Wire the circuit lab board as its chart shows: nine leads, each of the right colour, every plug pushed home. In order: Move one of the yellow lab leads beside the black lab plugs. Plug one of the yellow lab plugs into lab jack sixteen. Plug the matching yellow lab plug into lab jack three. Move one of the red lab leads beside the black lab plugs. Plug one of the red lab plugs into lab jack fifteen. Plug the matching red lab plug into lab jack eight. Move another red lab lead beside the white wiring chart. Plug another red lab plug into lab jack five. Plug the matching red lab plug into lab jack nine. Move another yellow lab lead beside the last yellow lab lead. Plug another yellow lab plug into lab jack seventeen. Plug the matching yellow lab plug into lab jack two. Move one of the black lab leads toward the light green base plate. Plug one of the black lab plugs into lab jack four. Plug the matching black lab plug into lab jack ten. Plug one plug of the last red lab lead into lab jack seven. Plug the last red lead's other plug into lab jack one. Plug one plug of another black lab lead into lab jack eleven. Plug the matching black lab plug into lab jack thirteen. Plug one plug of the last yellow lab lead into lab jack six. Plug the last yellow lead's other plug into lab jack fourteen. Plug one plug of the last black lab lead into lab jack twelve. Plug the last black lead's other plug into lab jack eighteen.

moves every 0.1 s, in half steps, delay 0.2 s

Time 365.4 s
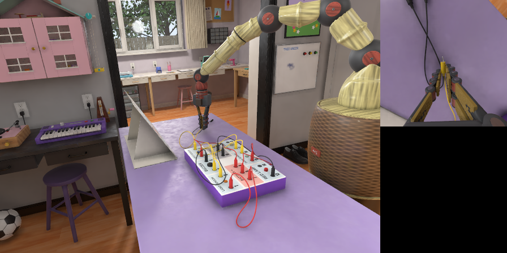C520 R507612564500600500586500449011e584484524

R508480454499570498500
R509498451499574498500
R506494453498576501500
R511492450498576501500
R512492449498576501500
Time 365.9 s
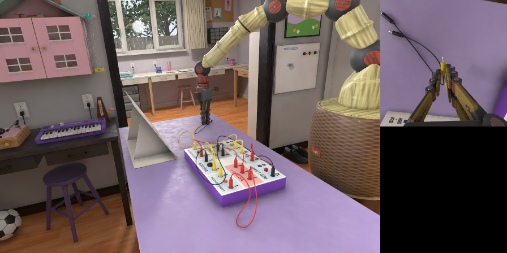C520 R509604553500600500544500410011e587474518

R511494450499574498500
R509494451499574498500
R507494452498576501500
R509494451500576504500
R510494453502574508500
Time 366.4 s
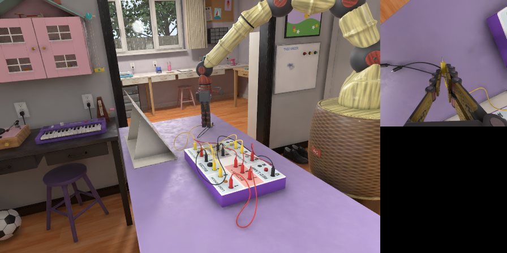C520 R511603540500600500476500403011e589470511

R511494455506570510500
R508494457512566516500
R507494459518562520500
R507492459524554518500
R507494459529544518500
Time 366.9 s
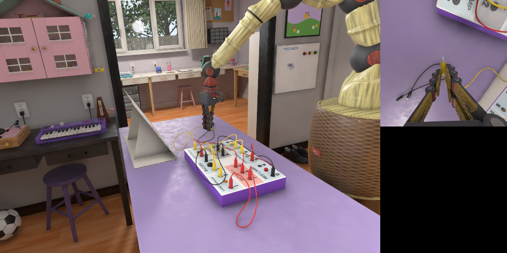C520 R513603529493600507425500434011e593464503

R509496456533530518500
R511496450538518518500
R513506442538510515500
R516520436533504513500
R516528447521500509500
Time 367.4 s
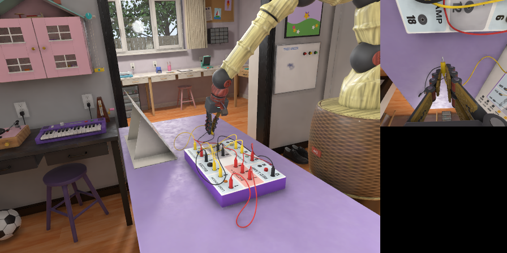C520 R515602517483589541407498464011e600464487

R514526464
R509516483
hold
hold
R504496502500500500500
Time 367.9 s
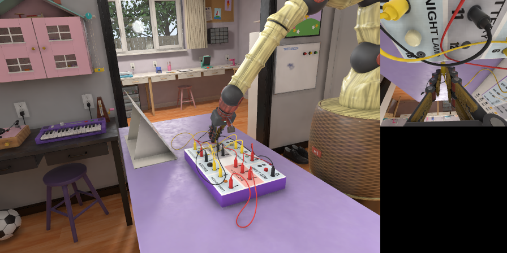C520 R518608506478582553407498464011e601472476

hold
Re513528499
R500500500
R500502496
R502494492497500499500
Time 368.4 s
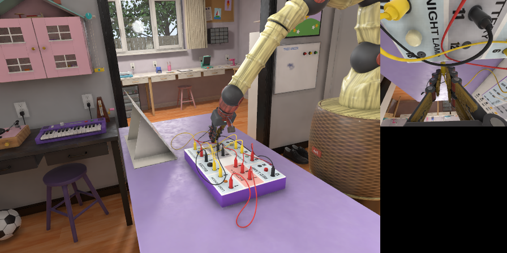C520 R518608506479582553407499464011e602473476

R504480491492500498500
R506472490489500497500
R507474489488500495500
R510478485485500495500
R508478482483500494500
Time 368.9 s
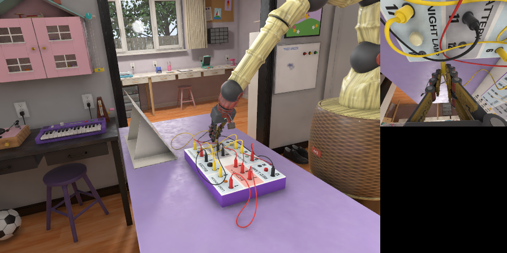C520 R518605504480585548407498464011e603470477

R508482482483500494500
R507488484485500495494
R503492494491500496494
R502492503496500498494
R501470506
